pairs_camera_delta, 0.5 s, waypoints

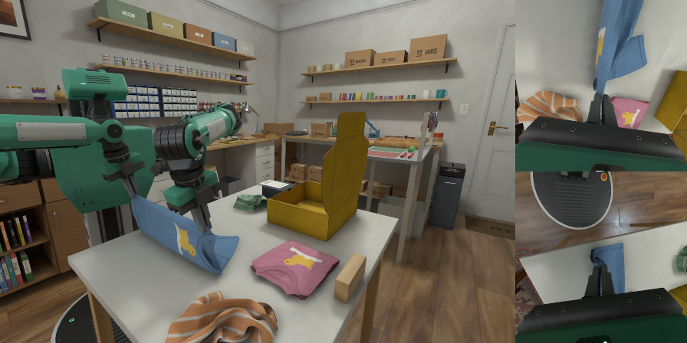R -397 70 779, 16 89 42, 60 -42 68, 4. L -124 127 565, 16 89 43, 60 -43 67, 4. Base. Camera 401, 0 -97 -25

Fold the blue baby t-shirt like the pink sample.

R: position x=-36 y=+58 z=-33 rotation rx=+3.4 ry=+0.4 rz=-2.4 grip=-3 | L: position x=-36 y=+58 z=-32 rotation rx=+2.9 ry=+1.0 rz=-2.3 grip=-1 | base forward=+0 left=+0 turn_left=+0.0
